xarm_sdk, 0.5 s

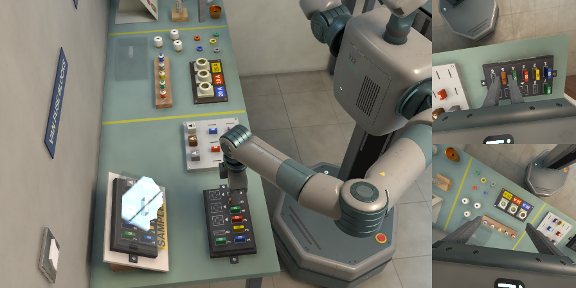R 437 -540 299, 0 0 -100, 0 100 0, 128. L 602 71 61, 0 0 -100, 35 94 0, 22. Camera 969 679 1174, -29 -57 -77, -89 46 -1
right.set_servo_cartesian([437.1, -540.3, 299.3, 179.9, -0.2, -180.0])
right.set_gripper_position(850)
left.set_servo_cartesian([602.3, 70.7, 60.9, 180.0, 0.0, 159.5])
left.set_gripper_position(144)

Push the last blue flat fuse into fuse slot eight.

right.set_servo_cartesian([436.3, -540.6, 299.3, 179.9, -0.1, -180.0])
left.set_servo_cartesian([577.7, -26.0, 105.0, 180.0, 0.0, 159.4])
